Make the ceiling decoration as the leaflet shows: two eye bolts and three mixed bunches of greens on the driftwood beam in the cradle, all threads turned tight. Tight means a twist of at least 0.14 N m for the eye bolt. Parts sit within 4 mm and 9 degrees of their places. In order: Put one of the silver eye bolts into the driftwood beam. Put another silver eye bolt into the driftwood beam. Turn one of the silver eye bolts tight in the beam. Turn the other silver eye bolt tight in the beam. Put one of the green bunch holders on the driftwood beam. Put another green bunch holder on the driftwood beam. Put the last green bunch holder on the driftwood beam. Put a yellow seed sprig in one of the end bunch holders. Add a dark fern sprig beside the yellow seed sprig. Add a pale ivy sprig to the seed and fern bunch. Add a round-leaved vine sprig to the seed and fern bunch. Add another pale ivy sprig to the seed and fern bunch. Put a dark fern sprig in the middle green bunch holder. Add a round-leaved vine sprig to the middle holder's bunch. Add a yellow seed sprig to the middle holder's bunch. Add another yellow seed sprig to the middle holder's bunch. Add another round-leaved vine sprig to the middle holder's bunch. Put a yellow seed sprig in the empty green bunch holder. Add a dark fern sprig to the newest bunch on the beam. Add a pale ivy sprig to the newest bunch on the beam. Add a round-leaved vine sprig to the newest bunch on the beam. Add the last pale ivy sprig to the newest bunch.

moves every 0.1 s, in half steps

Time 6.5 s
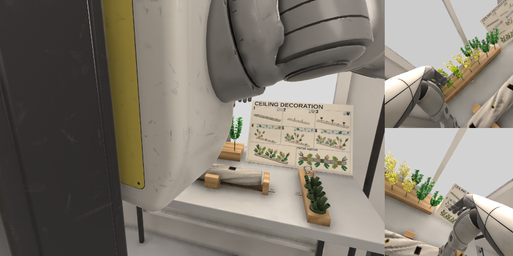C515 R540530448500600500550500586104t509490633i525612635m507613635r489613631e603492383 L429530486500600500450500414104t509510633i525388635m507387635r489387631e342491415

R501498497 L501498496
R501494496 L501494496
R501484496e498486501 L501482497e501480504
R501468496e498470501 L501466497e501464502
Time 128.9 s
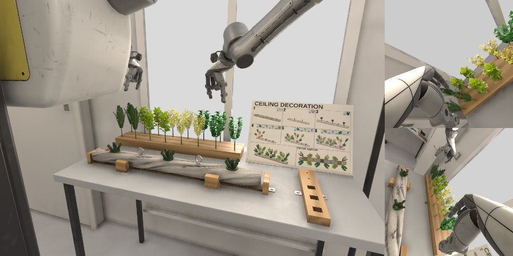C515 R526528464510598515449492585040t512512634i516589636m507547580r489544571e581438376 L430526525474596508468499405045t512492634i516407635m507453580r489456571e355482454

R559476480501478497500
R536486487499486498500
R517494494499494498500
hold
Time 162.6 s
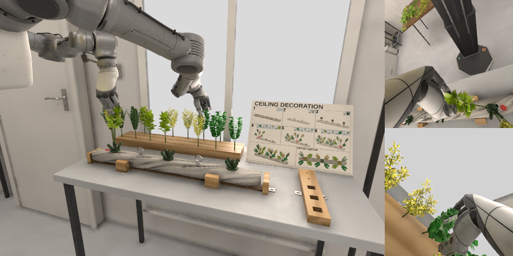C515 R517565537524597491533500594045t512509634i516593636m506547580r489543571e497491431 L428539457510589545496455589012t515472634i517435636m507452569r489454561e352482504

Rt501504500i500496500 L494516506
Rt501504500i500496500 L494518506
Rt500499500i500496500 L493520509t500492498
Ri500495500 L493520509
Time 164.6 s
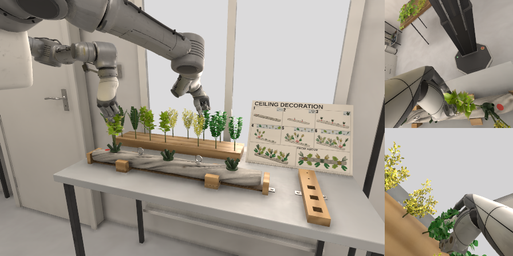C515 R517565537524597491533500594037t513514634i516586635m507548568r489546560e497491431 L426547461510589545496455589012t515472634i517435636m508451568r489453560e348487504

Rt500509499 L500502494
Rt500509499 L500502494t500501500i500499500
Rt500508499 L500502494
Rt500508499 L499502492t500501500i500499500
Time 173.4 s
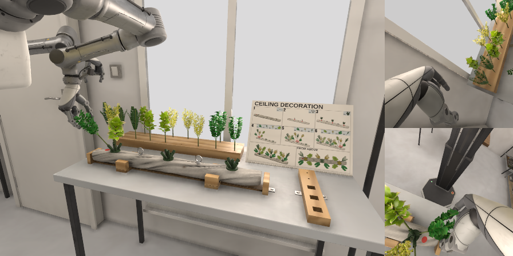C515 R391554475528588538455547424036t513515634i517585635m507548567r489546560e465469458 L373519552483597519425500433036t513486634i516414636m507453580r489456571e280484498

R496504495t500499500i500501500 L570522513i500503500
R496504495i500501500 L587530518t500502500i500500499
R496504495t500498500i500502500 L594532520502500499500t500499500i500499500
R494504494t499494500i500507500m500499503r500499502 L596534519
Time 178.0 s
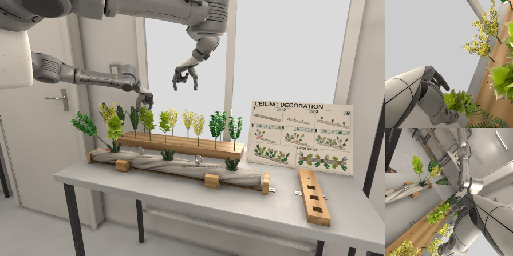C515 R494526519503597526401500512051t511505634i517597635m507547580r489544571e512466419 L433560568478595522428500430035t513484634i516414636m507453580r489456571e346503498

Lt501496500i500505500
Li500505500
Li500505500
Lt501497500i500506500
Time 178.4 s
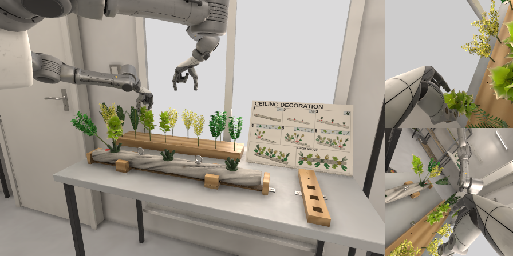C515 R494526519503597526401500512051t511505634i517597635m507547580r489544571e512466419 L433560568478595522428500430028t514480634i516420636m507453580r489456571e347503498

Li500506500
Lt501497500i500506500
Lt501497500i500506500
Lt501496500i500506499
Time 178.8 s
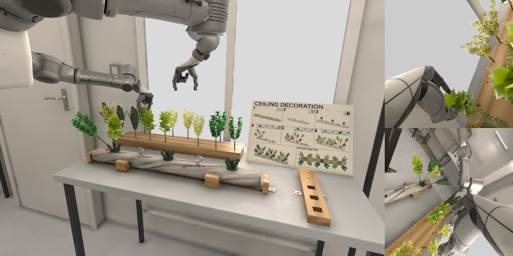C515 R494526519503597526401500512051t511505634i517597635m507547580r489544571e512466419 L433560568478595522428500430021t514477634i517427636m507453580r489456571e347503498

Lt501496500i500506499
Lt501496500i500505500
Lt501496500
Li500504500
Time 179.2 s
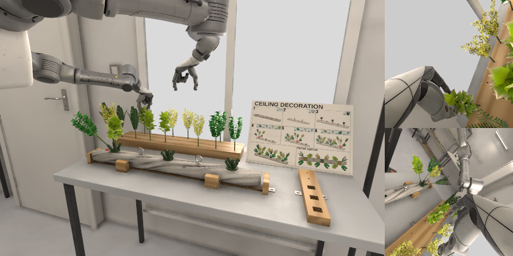C515 R494526519503597526401500512051t511505634i517597635m507547580r489544571e512466419 L433560568478595522428500430015t515473634i517431636m507453580r489456571e347503498

Li500503499
Lt500495499i501506498m500500497r500500497
Lt500495499
L497496497t501492499i501506499m500500496r500500497
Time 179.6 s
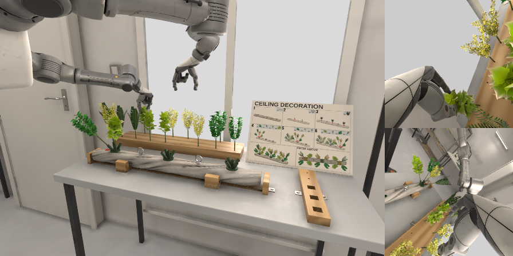C515 R494526519503597526401500512051t511505634i517597635m507547580r489544571e512466419 L433560568478595522428500430014t515473634i517433635m507453578r489456568e347503498

L497486497t500493499m500500497r500500497
L497472499t500493499m500500497r500500497
L497450499t500493499i500507498m500500497r500500497
L497430497t500493499m500500497r500499497
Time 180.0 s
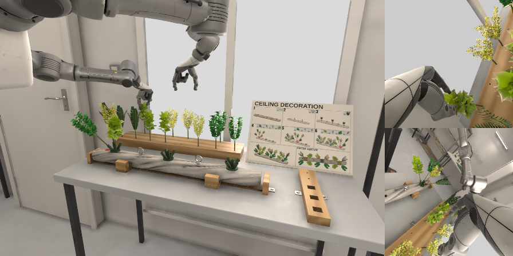C515 R494526519503597526401500512051t511505634i517597635m507547580r489544571e512466419 L433553568478595522428500430013t515472634i517433635m507453574r489456565e346501499

L499410496m500500497
L503396497498502501500t500492498i501507498m500500497r500499498
L506392494495508504500t500491498i501508498m500500497r500499498e512436521
L513390489493516505500t500491498m500500497e519426523
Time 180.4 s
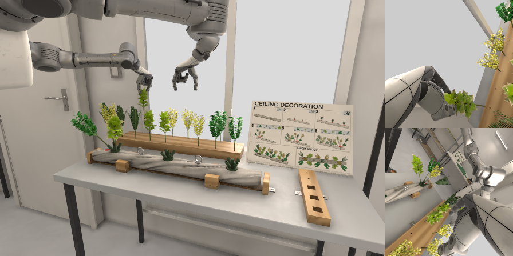C515 R493526519503597526401500512051t511505634i517597635m507547580r489544571e512466419 L434532567478595522425498433012t515471634i517434635m507452570r489455562e345491503

L517392483490522508500t500492498m500499498r500499498
L524396472488526508500t500492498m500499498
L529408456487528511500t500492498r500499499
L531422438487528511500t500492498
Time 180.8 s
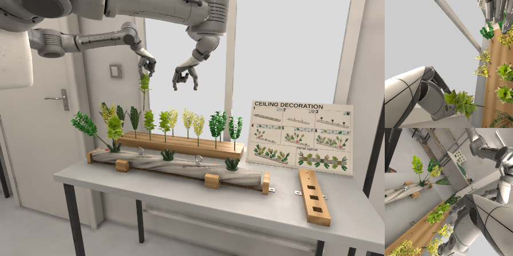C515 R493526519503597526401500512051t511505634i517597635m507547580r489544571e512466419 L440512560475595518415488449013t515471634i517434635m507451568r489454560e349477506

L534444420485528512500t500492498
L533464408484530510500t500492498
L528490399484530510500t500492498
L522510395485530512500t500492498
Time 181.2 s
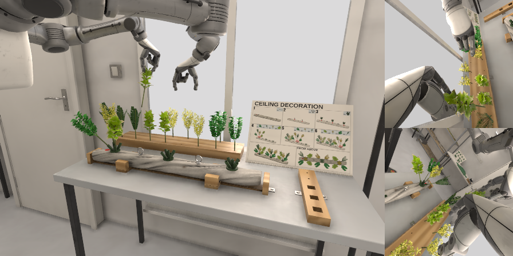C515 R494526519503597526401500512051t511505634i517597635m507547580r489544571e512466419 L447507541472595514407477471012t515471634i517434635m507451568r489453560e354472505

L516530395485530512500t500492499
L513540398486530509500t500492499e518518492
L508550402484528510500t500492499e513526489
L502558404485528512500t500492498
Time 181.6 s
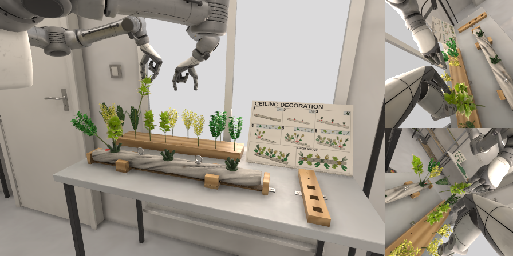C515 R494526519503597526401500512051t511505634i517597635m507547580r489544571e512466419 L450515520467594512406468494012t515471634i517434635m507451568r489453560e357475504

L498566410485528512500t500492498
L492570418486528509500t499492498
L486574429486526509500t499492498
L478572444490522508500t499492498
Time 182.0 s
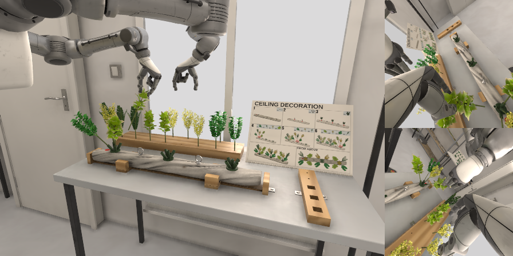C515 R494526519503597526401500512051t511505634i517597635m507547580r489544571e512466420 L448531503462592511409461516012t515471634i517434635m507451568r489453560e358484501

L480554460493514505500t499492498
L484536478494508502500t499492498
L490516491t499492498
Lt499492498
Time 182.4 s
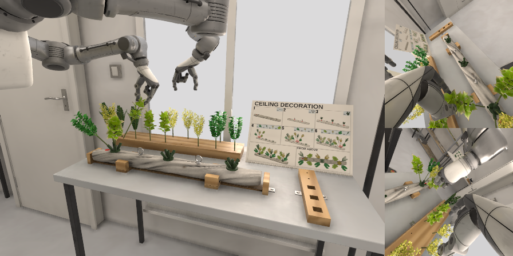C515 R493526519503597526401500512051t511505634i517597635m507547580r489544571e512466420 L446537499462592510411460522012t515471634i517434635m507451568r489453560e356490500

Lt499492498
Lt499493498
L496498499t499493498
L490504497t499492498
L487512492t499492499
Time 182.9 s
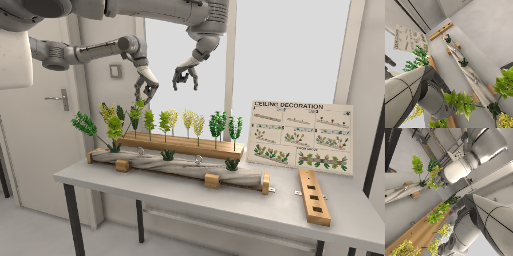C515 R494526519503597526401500512051t511505634i517597635m507547580r489544571e512466420 L446538499462592510411460522012t515471634i517435635m507451568r489453560e356490500

L485516493t499492499
L485516493t499492498
L487516494t499492498
L487518494t499492498
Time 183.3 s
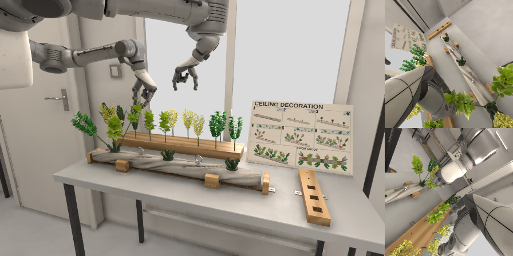C515 R493526519503597526401500512051t511505634i517597635m507547580r489544571e512466420 L444541498462592510411460522012t515471634i517434635m507451568r489453560e353493500

L487518492t499492498
L485520493t499492498
L485520493t499492498
L485518493t499492498
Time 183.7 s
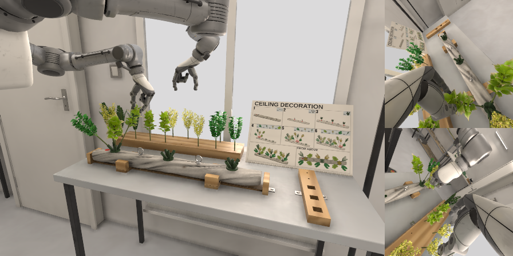C515 R494526519503597526401500512051t511505634i517597635m507547580r489544571e512466420 L441546497462592510411460522012t515471634i517434635m507451568r489453560e351496500

L490510495t498493498
L494504496t498493498
Lt498492498
Lt499491498i502509497
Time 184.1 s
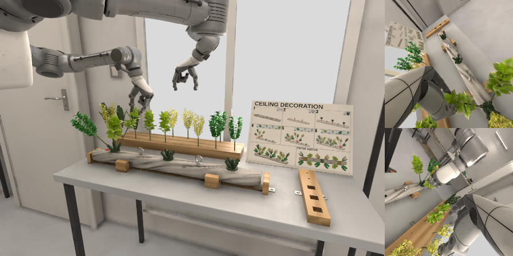C515 R494526519503597526401500512051t511505634i517597635m507547580r489544571e512466420 L440548496462592510411460521012t515471634i517435635m507451568r489453560e350497500

L497498499t499493499i501507498
L498498501t499497500i500502500
L500500500t500500499i499499500
L503502501t500501500i500499500
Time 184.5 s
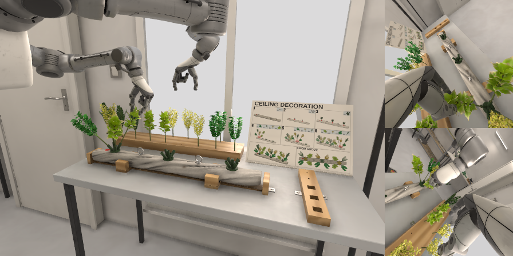C515 R494526519503597526401500512051t511505634i517597635m507547580r489544571e512466420 L440548496462592510411460522013t515472634i517434636m507451568r489453560e350497500

L503502501i500499500
L503502501t500501500i500499500
L503504501t500502500i500497500
L503504503t499505500i499492500m500500502r500501503
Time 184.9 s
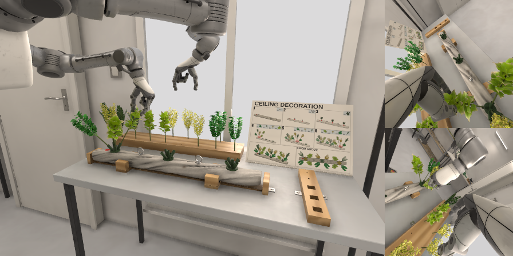C515 R494526519503597526401500512051t511505634i517597635m507547580r489544571e512466420 L442549497461592510411460522016t515474634i517432636m507451568r489453560e352498499

L505502502t499508500i500488500m500503505r500502506
L508490504t498510500i499487500m500500506r500503507
L513476506t498511500i500488500m500500507r500502507
L515456514t498512500i500488500m500500507r500501505
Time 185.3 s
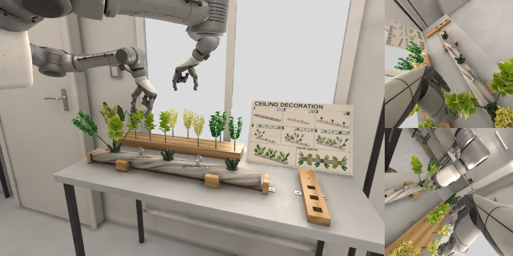C515 R494526519503597526401500512051t511505634i517597635m507547580r489544571e512466420 L443548498461592510411460522030t513482634i516419636m507453573r489456567e354496499

L514442523t498511500i500489500
L492438537502502495500t499506500m500500503
L462444549503502490500t500502500r500500501
L431454558505504483500t500499500
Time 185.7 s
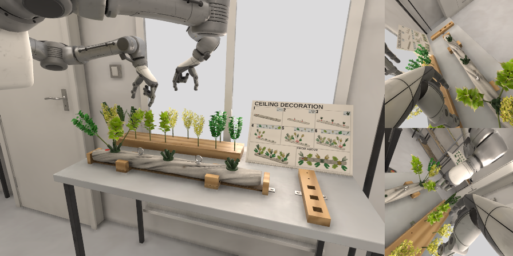C515 R494526519503597526401500512051t511505634i517597635m507547580r489544571e512466420 L443536506465593511410463522048t511494634i516407636m507453580r489457571e352490502

L414464562505508479500t500498500
L407472560507508478500e385500521
L406476558507508476500
L403480557507508476500
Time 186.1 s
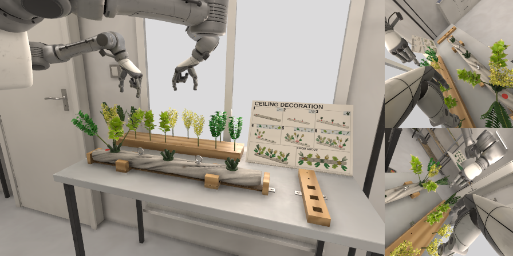C515 R493526519503597526401500512051t511505634i517597635m507547580r489544571e512466419 L428530517479596517406475525047t512492634i516406636m507453580r489457571e327490507

L402484558507508478500
L399486557507508478500
L397488557507508476500
L396492555505508479500
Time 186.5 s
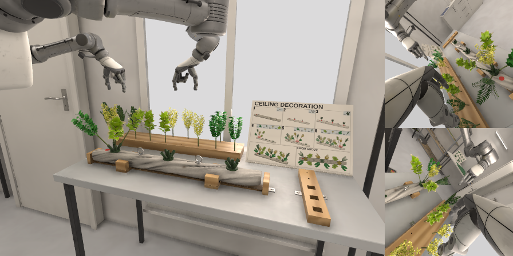C515 R493526519503597526401500512051t511505634i517597635m507547580r489544571e512466419 L408527530497597523405490530047t512492634i516406636m507453580r489457571e301491503

L398494555505506483500
L400494552502504489500
L403494551
L409496549499502498500
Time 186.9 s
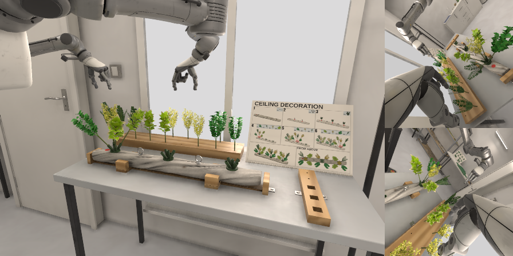C515 R493526519503597526401500512051t511505634i517597635m507547580r489544571e512466420 L387526542509596526406500534047t512492634i516406636m507453580r489457571e283489498

L416498544500500500500
L435500533
L458500519
L481498507
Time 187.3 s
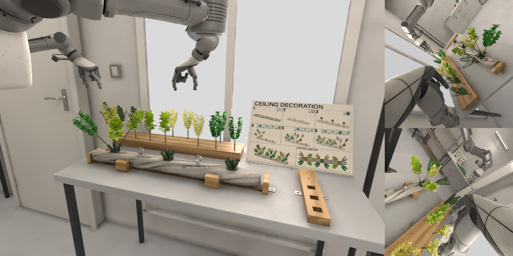C515 R493526519503597526401500512051t511505634i517597635m507547580r489544571e512466420 L371526551510596526406501534047t512492634i516406636m507453580r489457571e276487495

hold
L499498498
hold
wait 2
L501498496
